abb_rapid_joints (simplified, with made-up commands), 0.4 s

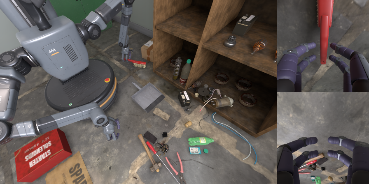R joints 68 42 -105 115 56 -63 -56, 525 -34 109, 11 13 -99, -75 67 0, 26, tips 22 -23 156, 22 23 156, -22 23 156, -22 -23 156. L joints -3 113 -106 122 113 15 88, -110 582 68, -6 -3 -100, 48 -88 0, 43, tips 22 31 176, 22 -31 176, -22 -31 176, -22 31 176. Torso joints 16. Camera 932 -77 1019, -49 36 -80, 67 73 -9
T_ROB_R: MoveAbsJ [68.1,41.6,-104.8,114.7,55.7,-63.3,-56.0], v10, fine, tool0;
T_ROB_R: g_MoveTo 26.3;
T_ROB_R: Set_thumb [22.1,-22.8,156.0];
T_ROB_R: Set_index [22.1,22.7,155.8];
T_ROB_R: Set_middle [-22.1,22.6,155.8];
T_ROB_R: Set_ring [-22.1,-22.7,155.8];
T_ROB_L: MoveAbsJ [-3.2,113.0,-106.0,121.8,113.3,15.5,88.0], v10, fine, tool0;
T_ROB_L: g_MoveTo 42.8;
T_ROB_L: Set_thumb [22.3,31.1,176.1];
T_ROB_L: Set_index [22.1,-30.9,176.1];
T_ROB_L: Set_middle [-22.1,-30.8,175.9];
T_ROB_L: Set_ring [-22.1,30.7,176.1];
Set_torso [16.1];

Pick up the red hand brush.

T_ROB_R: g_MoveTo 26.6;
T_ROB_R: Set_thumb [22.1,-22.7,155.9];
T_ROB_R: Set_index [22.1,22.2,155.7];
T_ROB_R: Set_middle [-22.1,22.9,155.9];
T_ROB_R: Set_ring [-22.1,-22.2,155.7];
T_ROB_L: MoveAbsJ [-3.5,113.2,-105.6,122.2,114.1,15.5,87.3], v10, fine, tool0;
T_ROB_L: g_MoveTo 28.3;
T_ROB_L: Set_thumb [22.3,22.5,176.1];
T_ROB_L: Set_index [22.1,-22.8,176.1];
T_ROB_L: Set_middle [-22.1,-23.1,175.9];
T_ROB_L: Set_ring [-22.1,22.5,176.1];
